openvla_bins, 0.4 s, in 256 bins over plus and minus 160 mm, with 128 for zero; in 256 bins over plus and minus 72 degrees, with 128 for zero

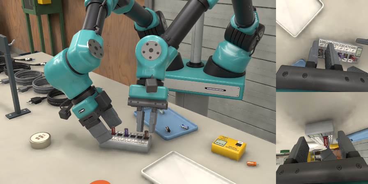R -75 97 775, 56 81 19, 25 -38 89, 67. L 20 89 745, -9 99 -11, -98 -7 19, 18. Camera 435, -1 -92 -39

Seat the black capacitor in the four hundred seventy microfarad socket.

130 103 118 127 125 128 75 175 91 97 128 129 128 50
